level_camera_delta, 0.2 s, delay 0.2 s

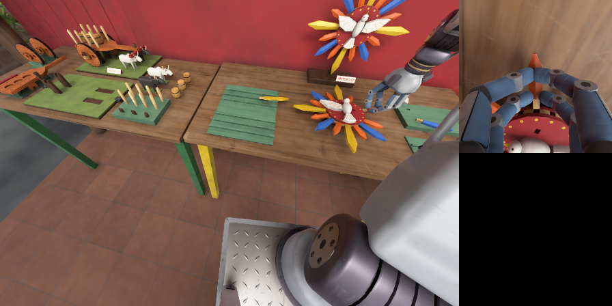R 579 400 495, -3 100 4, 16 4 -99, 0, tips 18 -7 141, 18 3 140, -18 11 145, -18 -11 146. Base. Camera 1299, 0 83 56, 100 0 0

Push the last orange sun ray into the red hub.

R500500500500500500514t500490504i500512505m500498499r500502499
